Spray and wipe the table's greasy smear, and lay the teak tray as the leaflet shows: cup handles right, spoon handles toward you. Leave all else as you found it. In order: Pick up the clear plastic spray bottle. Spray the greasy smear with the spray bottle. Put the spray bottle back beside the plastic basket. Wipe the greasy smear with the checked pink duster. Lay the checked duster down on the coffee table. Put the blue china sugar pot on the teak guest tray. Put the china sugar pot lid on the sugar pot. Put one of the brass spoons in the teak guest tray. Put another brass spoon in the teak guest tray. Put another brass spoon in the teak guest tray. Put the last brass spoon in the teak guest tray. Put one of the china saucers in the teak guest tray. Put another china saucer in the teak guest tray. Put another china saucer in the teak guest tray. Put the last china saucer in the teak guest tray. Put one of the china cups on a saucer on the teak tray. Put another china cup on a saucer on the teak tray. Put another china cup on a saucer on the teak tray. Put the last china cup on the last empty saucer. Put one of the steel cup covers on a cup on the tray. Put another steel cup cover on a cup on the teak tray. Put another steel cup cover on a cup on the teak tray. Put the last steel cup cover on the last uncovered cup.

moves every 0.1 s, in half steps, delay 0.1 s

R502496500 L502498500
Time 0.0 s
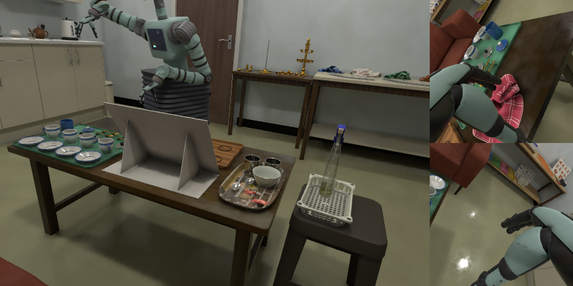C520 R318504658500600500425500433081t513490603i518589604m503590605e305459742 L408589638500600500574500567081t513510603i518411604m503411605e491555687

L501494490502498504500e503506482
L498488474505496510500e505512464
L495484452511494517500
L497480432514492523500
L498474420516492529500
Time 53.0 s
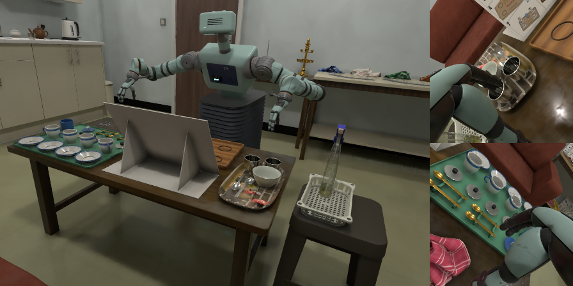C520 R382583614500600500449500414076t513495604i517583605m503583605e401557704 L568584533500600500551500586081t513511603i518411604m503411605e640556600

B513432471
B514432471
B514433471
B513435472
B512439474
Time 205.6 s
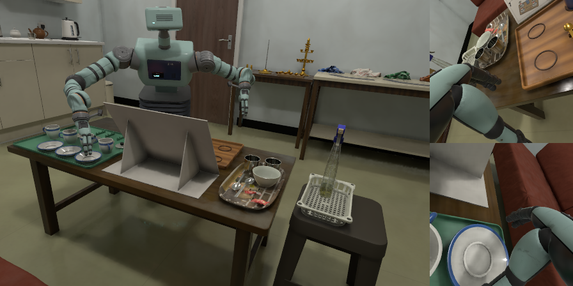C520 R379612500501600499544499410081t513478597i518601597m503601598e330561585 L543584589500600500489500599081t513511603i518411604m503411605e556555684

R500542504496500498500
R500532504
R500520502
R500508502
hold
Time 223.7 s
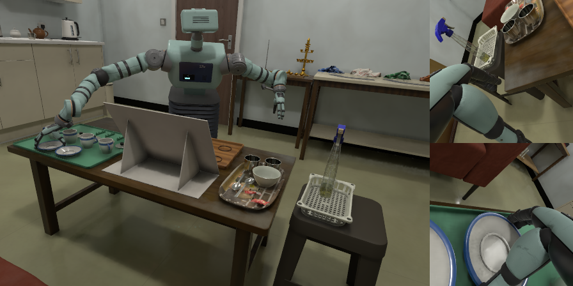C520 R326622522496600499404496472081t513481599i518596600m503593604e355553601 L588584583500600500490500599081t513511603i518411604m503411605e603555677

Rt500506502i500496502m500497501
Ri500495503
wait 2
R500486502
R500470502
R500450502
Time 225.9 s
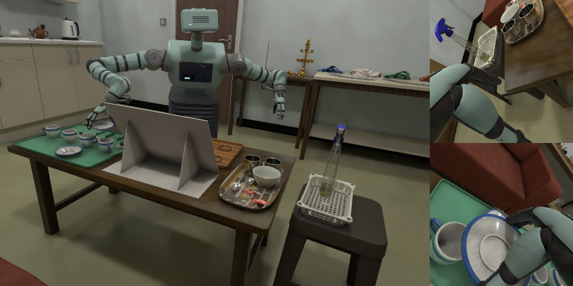C520 R385597531497600497429496430081t513485600i518596601m503593603e351541603 L588584583500600500490500599081t513511603i518411604m503411605e603555677

R611496520502474498500
R611498518500472498500t498502501i499495502m501498501
R609498518500472498500e547542455
R609496520502474498500
R609496520502474498500
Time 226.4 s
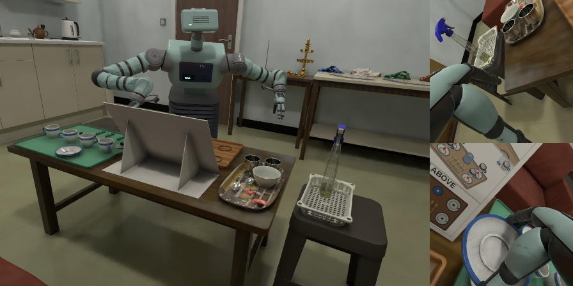C520 R415597536498600498449497414081t512484600i518596601m504593603e361553592 L588584583500600500490500599081t513511603i518411604m503411605e603555677

R609496520500474498500
R607496520500474498500t501504501i500496501m500498501
R607496520500472498500
R609496520500472498500
R609496520502474498500
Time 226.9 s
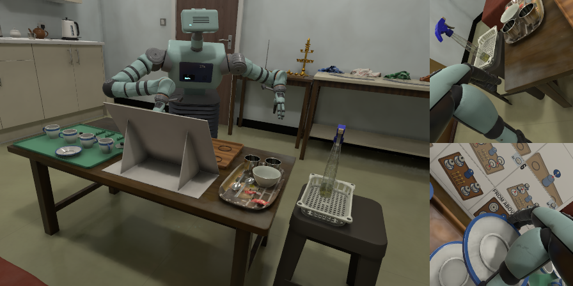C520 R445597540499600498472498404081t512485600i518596601m504593604e380564580 L588584583500600500490500599081t513511603i518411604m503411605e603555677

R607496518502474498500
R607496520500474498500
R607496520500474498500
R607496520500474498500e583500482
R607496520500474498500e581494486
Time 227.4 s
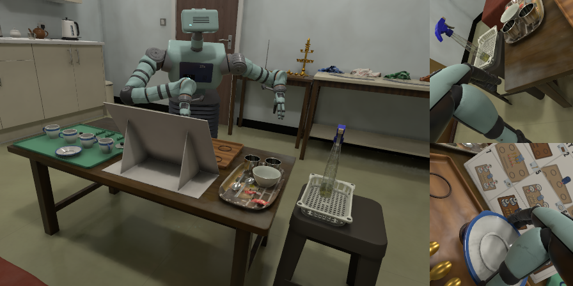C520 R476597545499600499497499400081t513485600i518596601m504594604e403569572 L588584583500600500490500599081t513511603i518411604m503411605e603555677

R607496520500472498500e583492490
R607496520500472498500
R605496518500474498500
R599496517502476498500
R591502517500476498500
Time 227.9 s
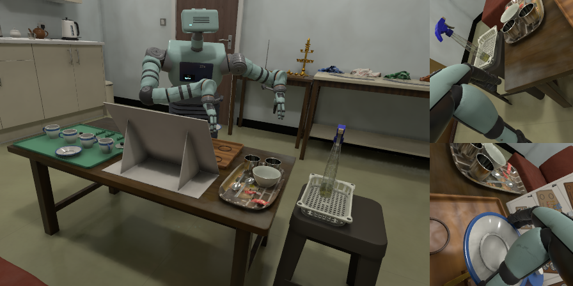C520 R506597550499600499522500403081t513485600i518596601m504594604e427566570 L588584583500600500490500599081t513511603i518411604m503411605e603555677

R569516513500482496500
R546532507500488496500
R522536504e514504507
R506530500500498498500
R498516500
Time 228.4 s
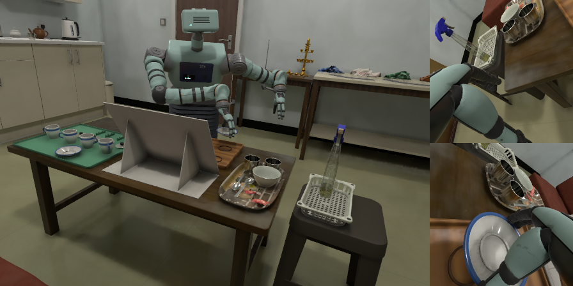C520 R523603552499600500536500407081t513485600i518596601m504594604e440565572 L588584583500600500490500599081t513511603i518411604m503411605e603555677

Rt499502500i500495502m499497500
hold
hold
hold
hold
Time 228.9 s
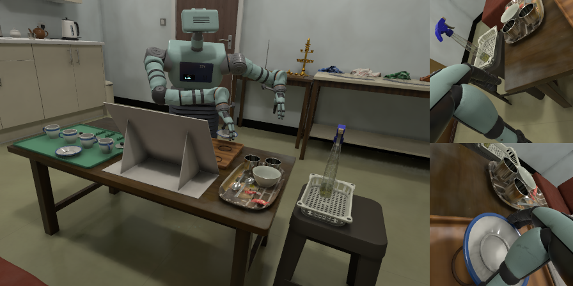C520 R523606552500600500537500407081t513485600i518595601m503593603e439566572 L588584583500600500490500599081t513511603i518411604m503411605e603555677

hold
R496496502
hold
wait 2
R496512502498500498500
R494530502496500494500
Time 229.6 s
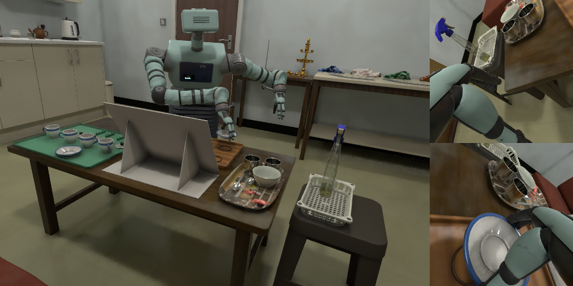C520 R523606552500600500536500407081t512485600i518595601m503593603e439566572 L588584583500600500490500599081t513511603i518411604m503411605e603555677

R494542502496500494500
R496546502496500498500
R498542502
R498532502
R498522500500500498500e500502502
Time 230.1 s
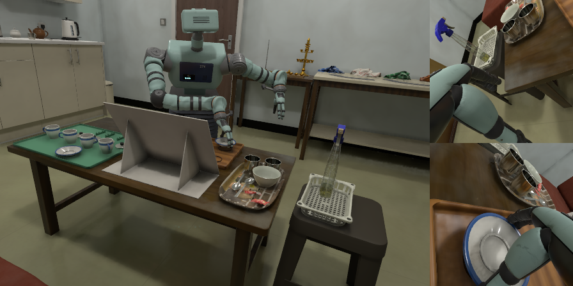C520 R522617552503600497536497407081t512485600i518595601m503593603e437571575 L588584583500600500490500599081t513511603i518411604m503411605e603555677

R498514502e502498500
R498506502e502500500
hold
hold
hold
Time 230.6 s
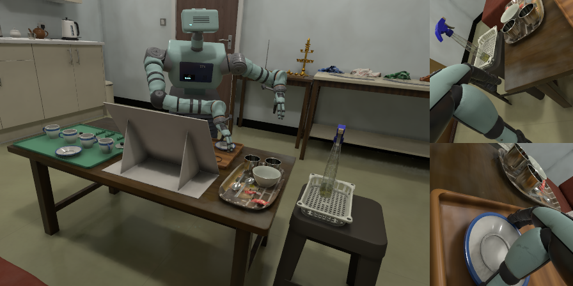C520 R522621552504600497536496407081t512485600i518595601m503593603e437571575 L588584583500600500490500599081t513511603i518411604m503411605e603555677

Rt500501501i500498501m500499500
Rt500501500i500500501m500500501
Rt500499499i500501499m500501499
Rt498498499i500501499m500502499
Rt498497499i500502498m500502498
Rt500497499i500504497m500503498
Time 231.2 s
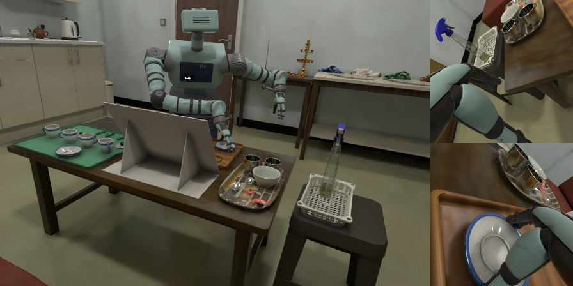C520 R522621552504600497536496407081t512483599i518598600m503594602e437571575 L588584583500600500490500599081t513511603i518411604m503411605e603555677

Rt501496498i500503496m500503498
Ri500503495
Rt500500499i500501496m500503498
Rt500501500i500501499m500503498
R500484502t501500500i500499502
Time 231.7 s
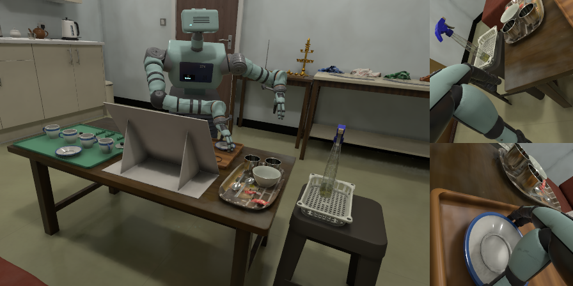C520 R522622552504600497536496407081t512479597i518601595m503599600e437571575 L588584583500600500490500599081t513511603i518411604m503411605e603555677

R500464502
R496440500
R494416500e499474482
R486408497500504500500e495470480
R468416494500510500500e485478483
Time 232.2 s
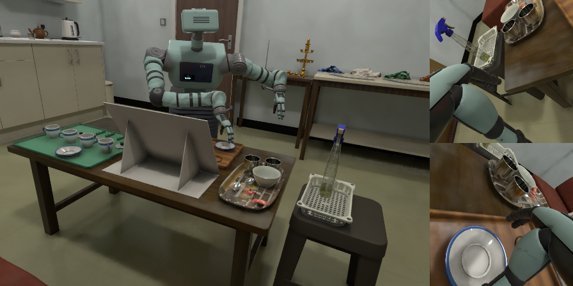C520 R522607552504600497536496407081t513479597i518600598m503600599e436568573 L588584583500600500490500599081t513511603i518411604m503411605e603555677

R445436488500516502500e469490486
R421460482500522502500e451502488
R403478477502526502500e436510493
R396490475502530502500e428512499
R392496474500530502500e425510505
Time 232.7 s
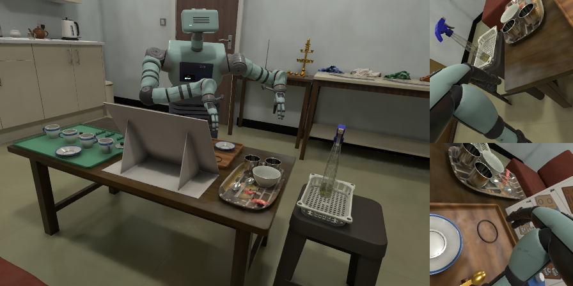C520 R502595547503600497518497402081t513479597i518600598m503600599e425567570 L588584583500600500490500599081t513511603i518411604m503411605e603555677

R391498476500530502500e423508509
R390498474502532502500e425504511
R390500474502532502500e425502513
R392500474500532502500e425496515
R392498474500530502500
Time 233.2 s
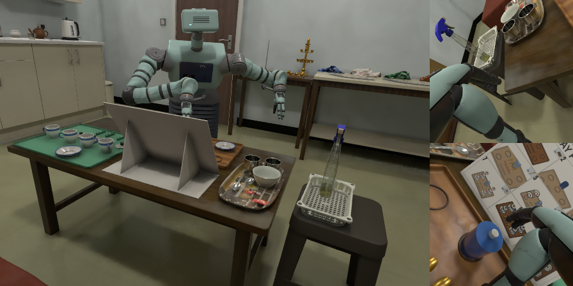C520 R473595540502600497490497401081t513479597i518600598m503600599e403568572 L588584583500600500490500599081t513511603i518411604m503411605e603555677

R390498474502530502500
R390500474502532502500
R392498474502532502500
R392498474500532502500
R390498474500530500500
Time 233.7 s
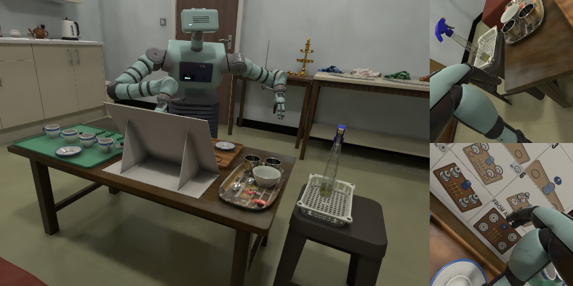C520 R443595533501600498462498408081t513479597i518600598m503600599e383565578 L588584583500600500490500599081t513511603i518411604m503411605e603555677

R392498474500530500500
R392496474500530502500
R393496476502530502500
R393498476502530500500
R394498474500530500500
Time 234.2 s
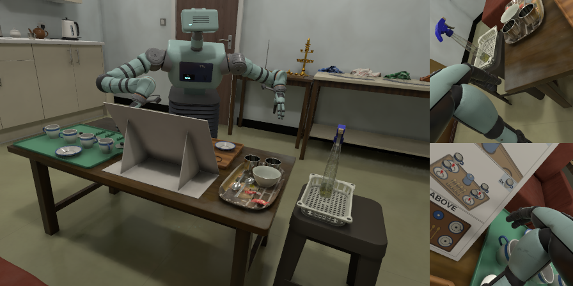C520 R413595526500600499437500422081t513479597i518600598m503600599e367558587 L588584583500600500490500599081t513511603i518411604m503411605e603555677

R394496474500530502500
R394496474500530502500
R394498474500530500500
R394496474500530500500
R391496476500530502500
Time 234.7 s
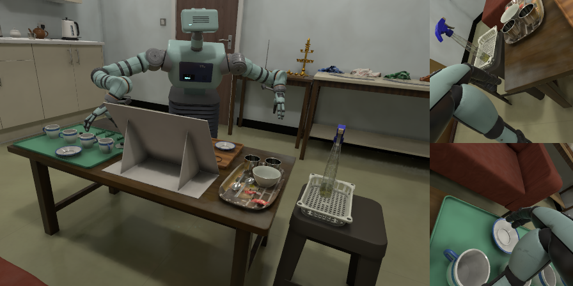C520 R384595519501600500418500443081t513479597i518600598m503600599e359551593 L588584583500600500490500599081t513511603i518411604m503411605e603555677

R393498476500530502500
R399504477498528502500
R411516478498526500500
R431532483500520500500
R455552491500514502500
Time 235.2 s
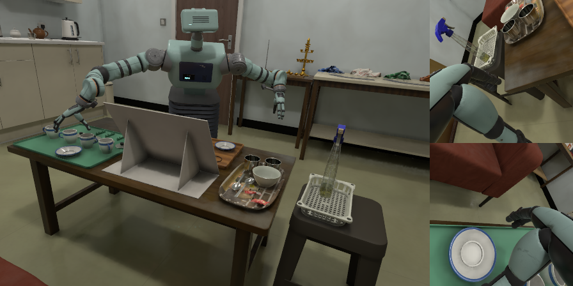C520 R357598512501600500406501467081t513479597i518600598m503600599e358549593 L588584583500600500490500599081t513511603i518411604m503411605e603555677

R476556496
R492544499498502502500
R500526500
R502510502
R502500502
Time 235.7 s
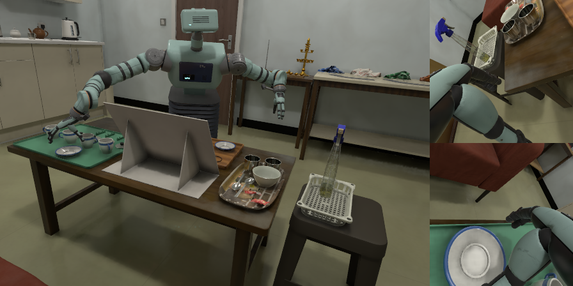C520 R352610511500600500404500472081t513479597i518600598m503600599e361555592 L588584583500600500490500599081t513511603i518411604m503411605e603555677

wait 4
R502498502
hold
R502496502
hold
hold
R502514502500500504500t500499499i500501499m501501499
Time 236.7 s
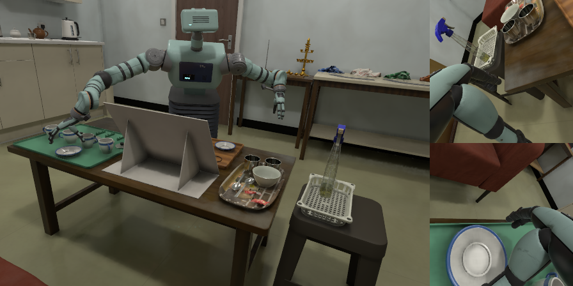C520 R352610511500600500404500472081t513479597i518600598m503600599e362555592 L588584583500600500490500599081t513511603i518411604m503411605e603555677

R502532502498500506500
R502542502498500506500
R502542502m500501500
R500530502
R500520502
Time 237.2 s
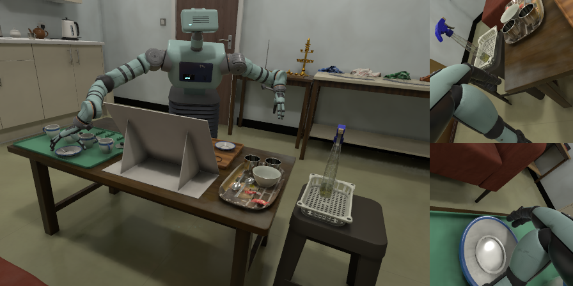C520 R352620511496600499404496472081t513478596i518601597m504602598e364559591 L588584583500600500490500599081t513511603i518411604m503411605e603555677

R500508504e505500492
Rt500499500
R500496502
hold
Rt500502502i500498502m500497502
Rt500505503i500496503m500495503
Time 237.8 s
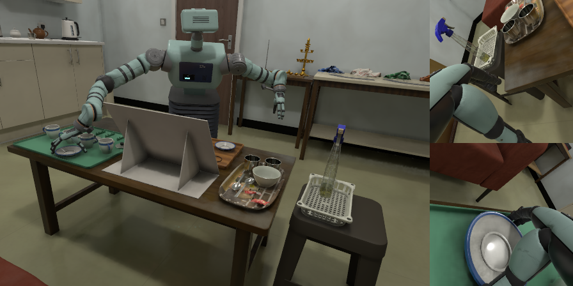C520 R352622511496600499404496472081t513477596i518601597m504602598e365560591 L588584583500600500490500599081t513511603i518411604m503411605e603555677

Rt500505503i500495503m500495503
Rt500504502i500494504m500495503
Ri500499500m500496503
Rt500497498m500496503
Rm500495503
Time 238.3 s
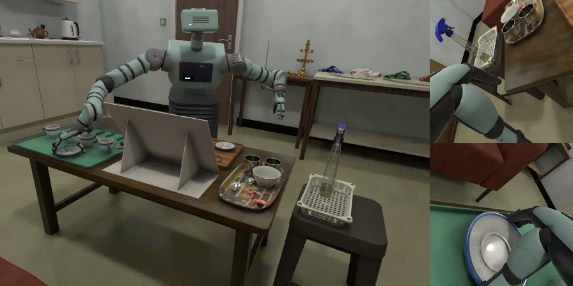C520 R352622511496600499404496472081t513482599i518597600m504595603e365560591 L588584583500600500490500599081t513511603i518411604m503411605e603555677

Rm500494502
Ri500502499m500494501
Rt500502501i499501500m500499500
Rt500506503i499498501m500499500
hold
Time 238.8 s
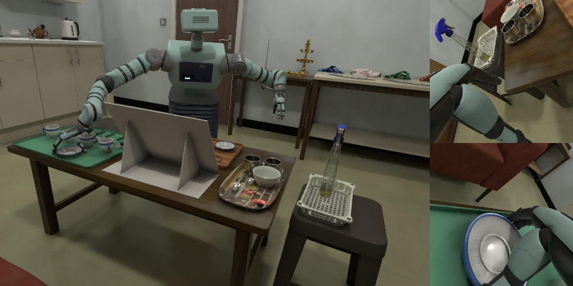C520 R352622511496600499404496472081t513480598i518598599m504590605e365560591 L588584583500600500490500599081t513511603i518411604m503411605e603555677

Ri500497502m500497501
Ri500497501m500495501
Rt499503501i500497502
Ri500497501m500495501
Rm500495501
R500494502
R500484502
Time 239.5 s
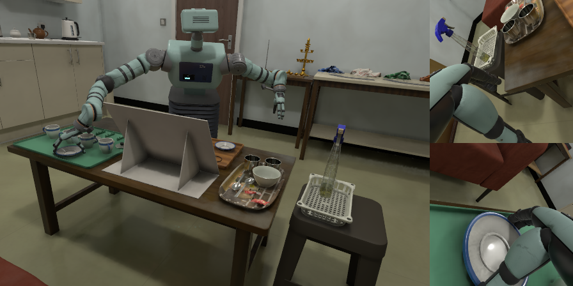C520 R352622511496600499404496472081t513483600i517595601m504590605e365560591 L588584583500600500490500599081t513511603i518411604m503411605e603555677

R500470502
R500452502
R502434502
R504412502
R508400505500498500500
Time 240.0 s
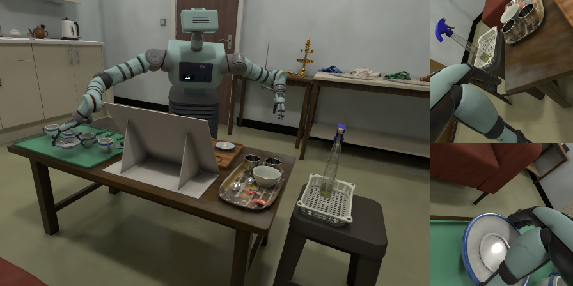C520 R353610511496600498404496472081t513483600i517595601m503590605e362556592 L588584583500600500490500599081t513511603i518411604m503411605e603555677

R523408510500492500500
R541426513500486500500
R567450519502480500500
R588472526502474498500
R598486531502470498500e500498500
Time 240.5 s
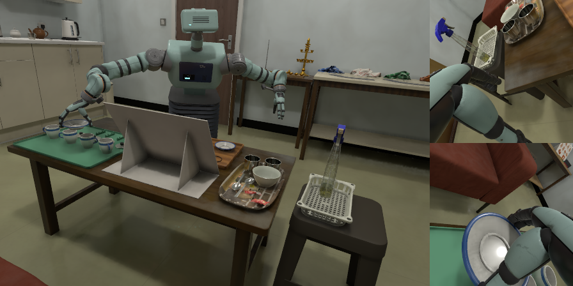C520 R365591514496600498409495460081t513483600i517595601m503590605e357548594 L588584583500600500490500599081t513511603i518411604m503411605e603555677

R602494531502468498500e504504494
R606496532502468498500
R608498532502468498500
R606498530500468498500
R608498528500466496500
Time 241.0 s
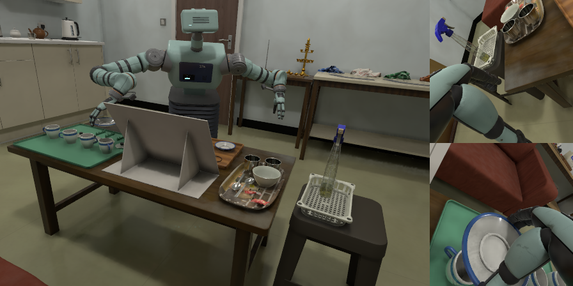C520 R393590522497600497425496434081t513483600i517595601m503590605e358549593 L588584583500600500490500599081t513511603i518411604m503411605e603555677

R608498526502466496500
R609496524502468498500
R609496520502468498500
R607498516502468498500
R607498512500468498500
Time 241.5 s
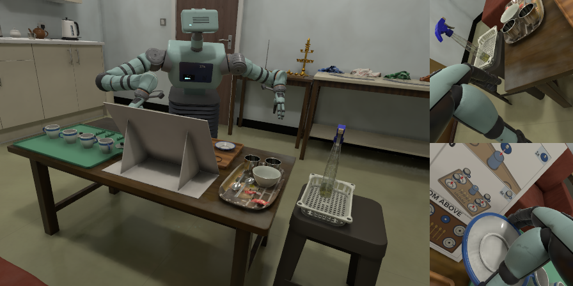C520 R422590528499600498448497414081t513483600i517595601m503590605e368556585 L588584583500600500490500599081t513511603i518411604m503411605e603555677

R608496508500466498500
R608496504502466498500
R608496500502468498500
R607496496500468498500
R607496492500468498500
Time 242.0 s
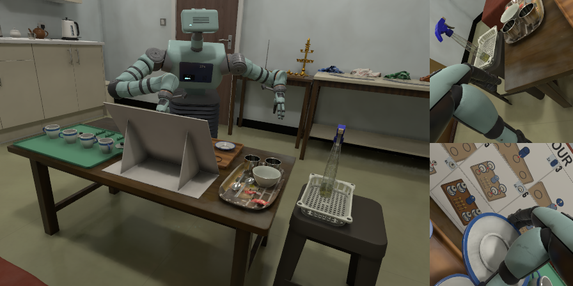C520 R453590528499600499477499403081t513483600i517595601m503590605e386562575 L588584583500600500490500599081t513511603i518411604m503411605e603555677

R607496490500468498500
R605496485500468498500
R605496483500468498500
R605496485498468498500
R605496485498468498500
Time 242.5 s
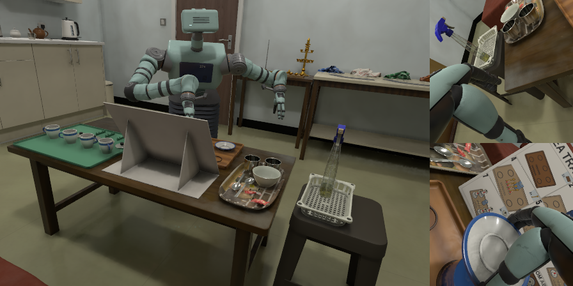C520 R482590524499600500507500400081t513483600i517595601m503590605e408563568 L588584583500600500490500599081t513511603i518411604m503411605e603555677

R601498483500468498500
R591512484500470498500
R577528487498476496500e558490502
R553546492498484496500
R530556494500488498500
